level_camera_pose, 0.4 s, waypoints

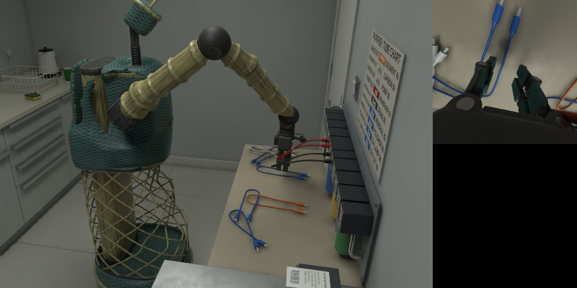R 299 794 1530, -2 100 0, -32 -1 -95, 44. Base. Camera 1688, 0 41 91, 100 0 0
R575699633498600500468499405044 B500500500

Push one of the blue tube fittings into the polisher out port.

R589701630498600500468499405044
